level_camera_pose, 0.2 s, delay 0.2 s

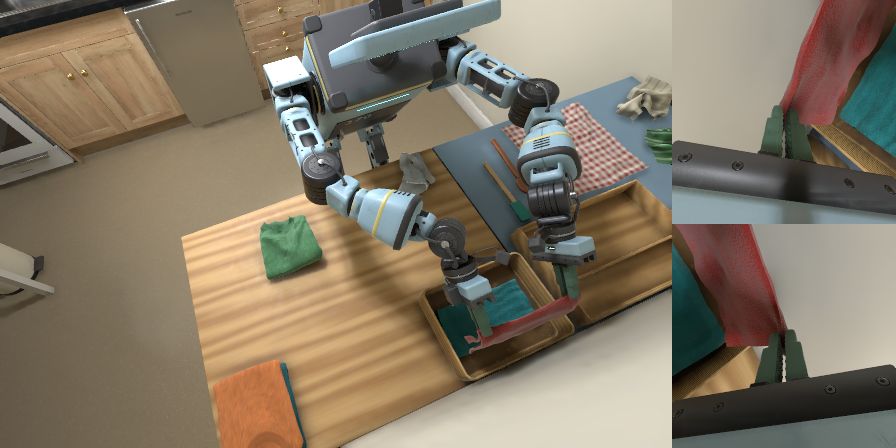R 273 699 118, 37 53 -76, 10 -84 -53, 6. L 473 701 194, 24 54 -81, -32 83 45, 5. Base. Camera 1704, -4 88 47, 100 5 0
R568675280537553424510416447006 L618675298524554419468583545005 B500500500

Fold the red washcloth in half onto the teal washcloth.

R571685273537547420507412452007 L621686292526547416469587539007
